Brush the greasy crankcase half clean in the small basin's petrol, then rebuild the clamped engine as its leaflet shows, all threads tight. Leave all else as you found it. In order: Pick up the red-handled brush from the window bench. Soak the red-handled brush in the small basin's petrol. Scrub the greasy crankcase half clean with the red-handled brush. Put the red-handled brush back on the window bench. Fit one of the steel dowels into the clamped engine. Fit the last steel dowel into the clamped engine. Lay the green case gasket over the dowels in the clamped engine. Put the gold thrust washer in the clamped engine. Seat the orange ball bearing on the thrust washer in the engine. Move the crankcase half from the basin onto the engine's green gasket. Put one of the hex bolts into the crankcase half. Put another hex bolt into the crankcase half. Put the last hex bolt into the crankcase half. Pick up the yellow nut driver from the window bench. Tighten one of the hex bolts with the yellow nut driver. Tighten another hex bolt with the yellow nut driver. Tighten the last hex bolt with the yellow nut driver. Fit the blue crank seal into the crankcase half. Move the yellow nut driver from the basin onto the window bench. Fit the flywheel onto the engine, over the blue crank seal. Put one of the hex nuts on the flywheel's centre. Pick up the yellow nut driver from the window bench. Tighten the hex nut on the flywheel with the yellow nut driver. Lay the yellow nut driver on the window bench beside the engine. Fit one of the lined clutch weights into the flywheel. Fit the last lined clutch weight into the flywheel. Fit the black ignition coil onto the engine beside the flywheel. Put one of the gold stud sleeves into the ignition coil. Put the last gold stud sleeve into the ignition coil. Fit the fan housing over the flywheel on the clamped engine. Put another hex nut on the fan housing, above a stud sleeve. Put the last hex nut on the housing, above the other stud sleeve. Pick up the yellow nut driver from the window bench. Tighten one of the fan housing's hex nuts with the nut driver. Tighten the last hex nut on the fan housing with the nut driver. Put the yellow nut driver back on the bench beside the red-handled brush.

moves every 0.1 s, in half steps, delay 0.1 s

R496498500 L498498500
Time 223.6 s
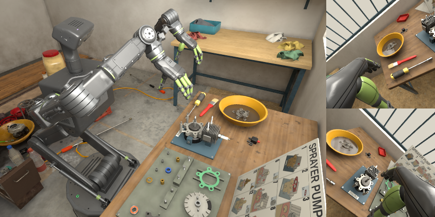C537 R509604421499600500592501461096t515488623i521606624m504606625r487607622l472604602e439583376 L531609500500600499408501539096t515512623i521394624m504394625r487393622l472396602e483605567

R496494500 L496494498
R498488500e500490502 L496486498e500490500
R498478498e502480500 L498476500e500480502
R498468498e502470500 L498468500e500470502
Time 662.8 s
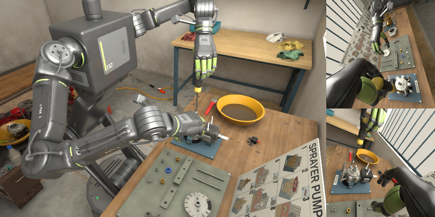C537 R520614372516594531583470547046t515516624i523577625m506577625r490540566l479539559e424605339 L532589424500600502506498600024t512473624i517435625m501434625r487440621l472438609e541546523

hold
L498498502500504500500
L498498500500510500500
L498500500500510500500
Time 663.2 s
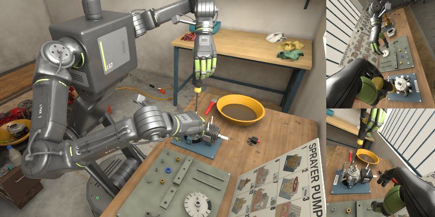C537 R519614372516594531583470547046t515516624i523577625m506577625r490540566l479539559e423605339 L532589424500600502508498600024t512473624i517435625m501434625r487440621l472438609e541546523

L498500502498510500500
L498500504498510500500
L498500504500508500500
L498500502500508500500
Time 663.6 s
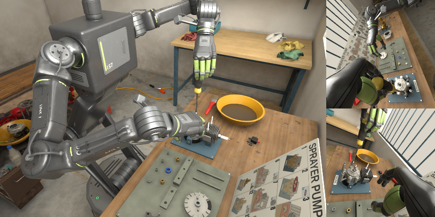C537 R520614372516594531583470547046t515516624i523577625m506577625r490540566l479539559e423605339 L532590424500600501516499599024t512473624i517435625m501434625r487440621l472438609e542548522

L498500502500508500500
L498502502500508500500
L498500502500508500500
L498500502500510500500
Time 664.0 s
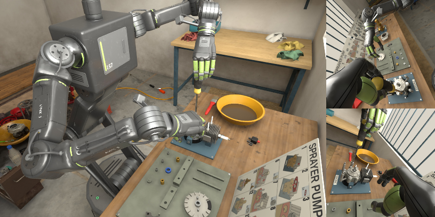C537 R519614372516594531583470547046t515516624i523577625m506577625r490540566l479539559e423605339 L532591424500600501522499597024t512473623i517435625m501434625r487440621l472438609e542549522

L498500502500508500500
L498500502500504500500e500498498
Le498492500
hold
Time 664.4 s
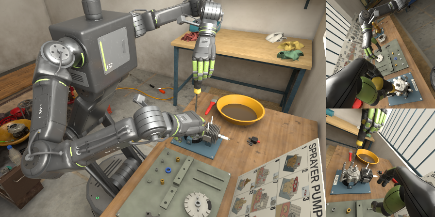C537 R519614372516594531583470547046t515516624i523577625m506577625r490540566l479539559e423605339 L532591424500600501528499596024t512473623i517435625m501434625r487440621l472438609e542549521

hold
L500498502
L500494502
L498490502
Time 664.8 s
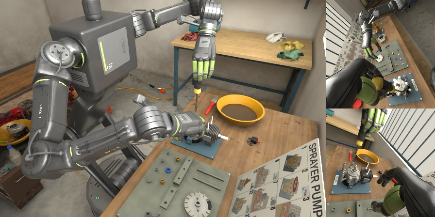C537 R519614372516594531583470547046t515516624i523577625m506577625r490540566l479539559e424605339 L532591424501600501528499596024t512473623i517435625m501434625r487440621l472438609e542548521

L498488502500498500500
L498490502500482498500
L498492500500466498500
L498494500500460500500
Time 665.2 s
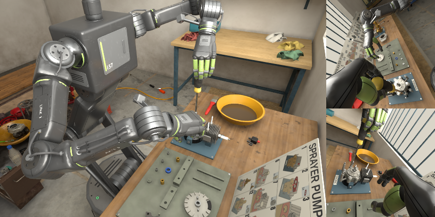C537 R520614372516594531583470547046t515516624i523577625m506577625r490540566l479539559e424605339 L532589424501600502522498597024t512473624i517435625m501434625r487440621l472438609e542547521

L498494500500464500500
L500496500500484500500
L498500502500504498500
L498502502500512500500
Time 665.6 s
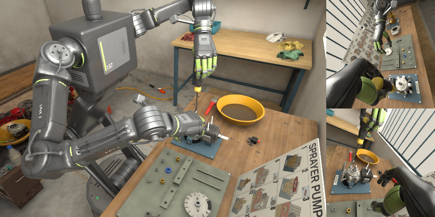C537 R519614372516594531583470547046t515516624i523577625m506577625r490540566l479539559e424605339 L532588424500600502499498600024t512473624i517435625m501434625r487440621l472438609e540544523

L498500502500514500500
hold
hold
L498498502
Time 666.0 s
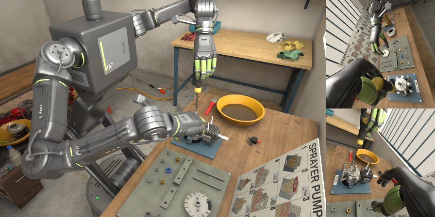C537 R520614372516594531583470547046t515516624i523577625m506577625r490540566l479539559e424605339 L532589424501600502507498600024t512473624i517435625m501434625r487440621l472438609e541545522

hold
hold
L498500504500504500500
L496500504500508500500
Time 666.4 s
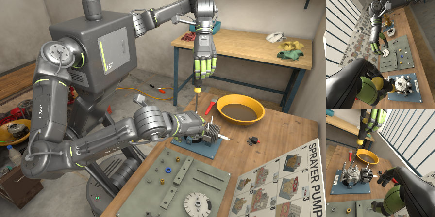C537 R519614372516594531583470547046t515516624i523577625m506577625r490540566l479539559e424605339 L532589424501600502507498600024t512473624i517435625m501434625r487440621l472438609e541545522

L496500502500510500500
L498500502500510500500
L498500502498510500500
L498500502498508500500
